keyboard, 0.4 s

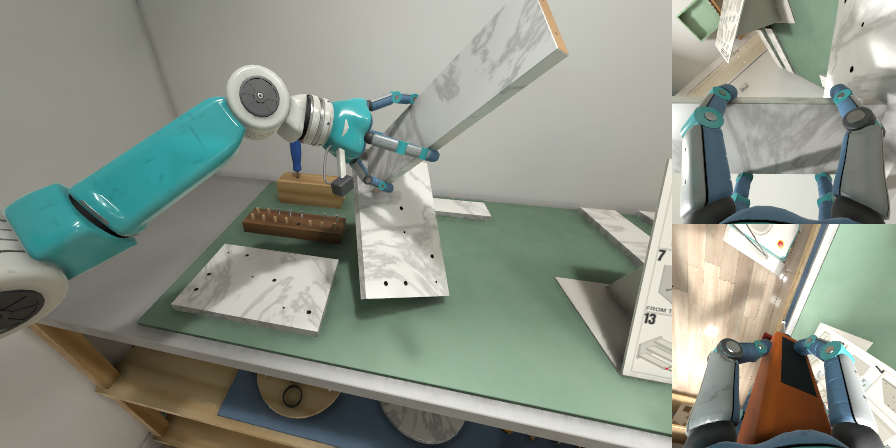R 390 150 64, 1 100 -1, 59 0 80, 36, tips 0 -25 122, 24 0 122, 0 25 122, -26 0 122. L 100 120 386, 91 30 28, -25 95 -18, 115, tips 0 69 123, 69 0 122, 0 -60 126, -60 0 126. Base. Head 22 35. Camera 391, 0 57 82, 100 0 0

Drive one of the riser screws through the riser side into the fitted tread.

R> x15 index -1 0 0 L> d14 r28 s18 i18 e7 j11 x15 index 0 1 0 middle -1 -2 1 ring 0 1 0
